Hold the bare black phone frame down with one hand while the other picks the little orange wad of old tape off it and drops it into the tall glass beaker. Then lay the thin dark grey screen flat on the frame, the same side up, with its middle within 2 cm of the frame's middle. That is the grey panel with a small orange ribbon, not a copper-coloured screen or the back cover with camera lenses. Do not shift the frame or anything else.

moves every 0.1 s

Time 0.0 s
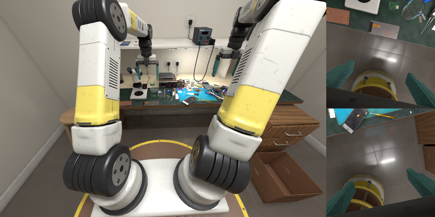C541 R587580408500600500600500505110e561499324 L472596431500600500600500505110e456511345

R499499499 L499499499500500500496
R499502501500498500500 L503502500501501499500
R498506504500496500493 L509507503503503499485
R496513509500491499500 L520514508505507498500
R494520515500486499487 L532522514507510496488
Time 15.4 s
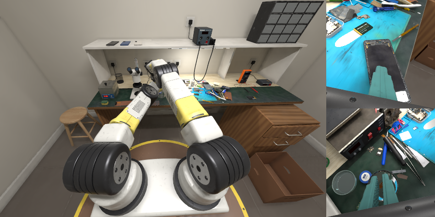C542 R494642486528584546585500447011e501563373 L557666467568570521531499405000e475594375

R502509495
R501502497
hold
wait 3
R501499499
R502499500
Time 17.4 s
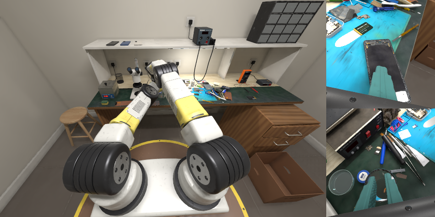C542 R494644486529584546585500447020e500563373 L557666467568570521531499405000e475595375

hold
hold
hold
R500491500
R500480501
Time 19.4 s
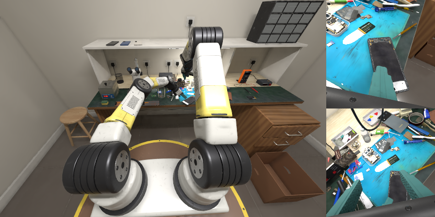C542 R559621476528584547585501447082e536528363 L548660465566572520529500404000e463585377

R551511489500500500509 L451495482499504503529
R551513488 L450500480499504503500
R550514488500500500508 L449501480499504503532
R549515489 L448502483499504503500
R549516489500500500508 L448502486499504503512
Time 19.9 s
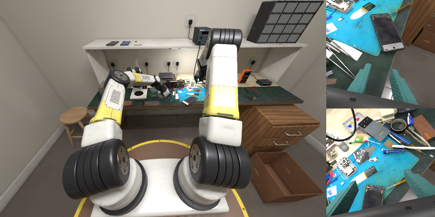C542 R587629471528584546585500447099e552530362 L521659456564576515523501403041e437573375

R548517489 L448501489499505503500
R544517490500500500503 L448501492499505504512
R534514492 L448501497499504504500
R522508495 L447501501499504503511
R509503497 L446501504499505503500
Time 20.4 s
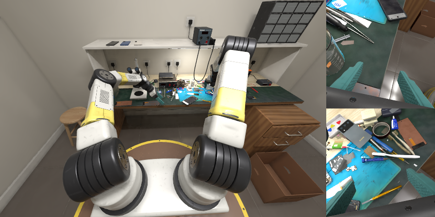C542 R607637467528584546585500447110e565535362 L493660454560580510515501401076e423572370

L448503506499505504509
L456506506500504504500
L464509505500503503500
L478512502499502502500
R500499499 L491513500
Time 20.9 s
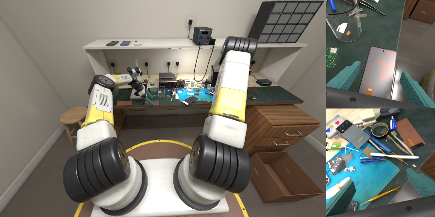C542 R608638467528584546585500447110e566535362 L471665457556583504508500400085e421579370

L498508499
hold
L500499499
hold
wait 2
R499499499 L501499499
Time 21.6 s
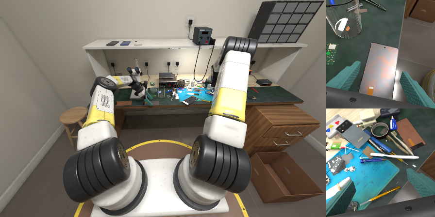C542 R608638467528584546585500447110e566536362 L471667457555583504508500400085e422581371

L501499500
R499499499
hold
hold
L501502498501500500494
L502504497
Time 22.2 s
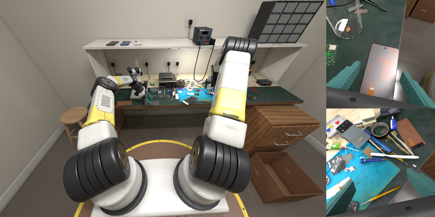C542 R608638467528584546585500447110e566535362 L471667457555583505508500400085e422582371

L502504497
L501504497
hold
hold
hold
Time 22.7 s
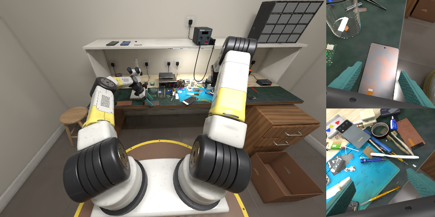C542 R608638467528584546585500447110e566536362 L472669457556583505508501400079e422582371

L500501498499500500483
hold
hold
hold
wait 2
L501499497500501500492
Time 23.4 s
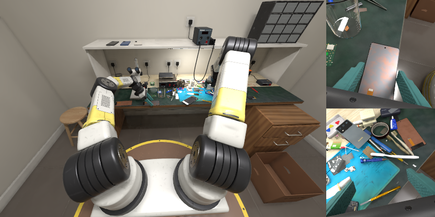C542 R608638467528584546585500447110e566536362 L472669457556583505508501400070e422582371

L501495497
L500491498
L500488499
L500490499
hold
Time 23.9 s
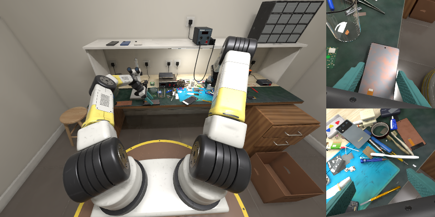C542 R608638467528584546585500447110e566535362 L472665457555583505507501400070e422579370

hold
hold
L502491499500498500500
L507483499500495500500
L524485499500492500500e501486499
L542491500500489500500
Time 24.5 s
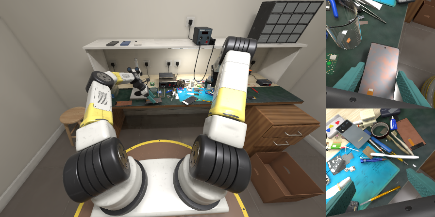C542 R608638467528584546585500447110e566535362 L480660457555583509516500401070e421574370

L553496501500488500500
L555498501500488500500
L555499501500487499500
L555499501500487499500
L554499503501488500500
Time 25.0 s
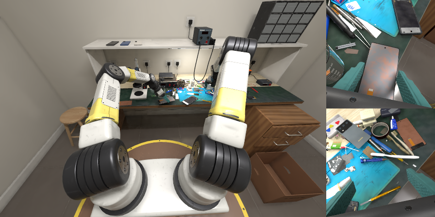C542 R608638467528584546585500447110e566536362 L510660458552583522539499408070e435565373

L554499504501489500500
L554498505500490500500
L554497507500492500500
L554497508501493500500
L554497509501492500500
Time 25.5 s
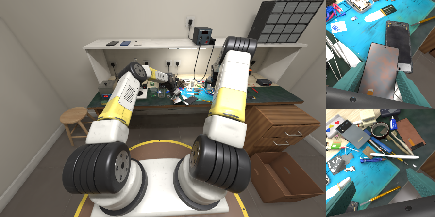C542 R608638467528584546585500447110e565535362 L539660463547583530554500416070e461564375

L553496510501492500500
L550498509501492500500
L540502507500493500500
L529506504500495500500
L517510502501497500500
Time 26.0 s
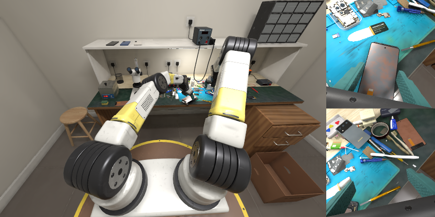C542 R608638467528584546585500447110e565535362 L561661467543583535563499423070e486576372

L509511500501498499500
L503507499
hold
hold
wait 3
L497498498
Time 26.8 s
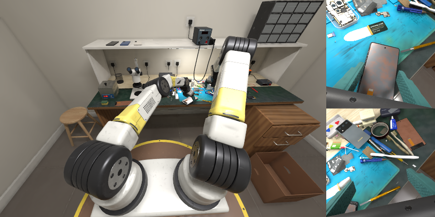C542 R608638467528584546585500447110e565535362 L563664468543583536564499424070e489580371

hold
hold
hold
L499501498
L499503498500500501500
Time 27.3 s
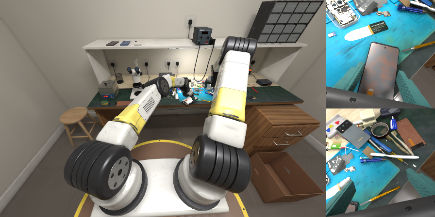C542 R608638467528584546585500447110e565535362 L563665468543583536564499424070e489580371

L500504498
L500503498501500501514
L499502498501500500512
hold
hold
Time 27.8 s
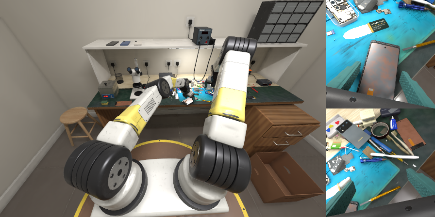C542 R608638467528584546585500447110e565535362 L563667468543583536564500424083e490582371

L499498498
hold
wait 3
L499490498
L497480496500500500510
L490471489
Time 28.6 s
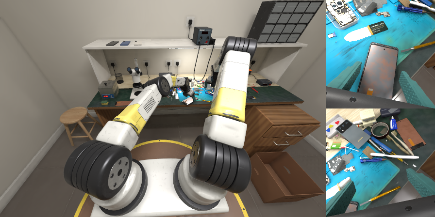C542 R608638467528584546585500447110e565535362 L563663467542583536564500424082e489578371

L482467480500500500523
L475466472
L471470467499500500528
L475477473
L483485481
